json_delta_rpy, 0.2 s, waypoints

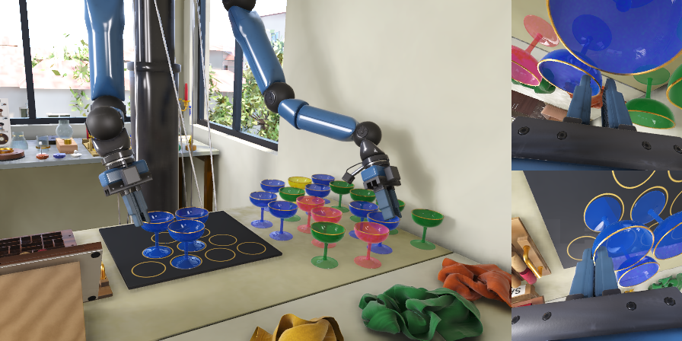R 466 -260 745, 37 21 -90, -8 98 20, 6. L 701 298 737, 58 -14 -80, -4 98 -19, 18. Base. Camera 1281 -541 1070, -79 56 -24, 57 82 4

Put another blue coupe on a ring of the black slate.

{"right": {"position": {"x": 0.2, "y": 0.2, "z": -1.3}, "rotation": {"roll": 0.0, "pitch": 0.1, "yaw": 0.0}, "grip": 0.30}, "left": {"position": {"x": 0.5, "y": 0.0, "z": -0.8}, "rotation": {"roll": 0.0, "pitch": -0.1, "yaw": 0.0}, "grip": 0.00}, "base": {"forward": -0.1, "left": -0.1, "turn_left": 0.0}}
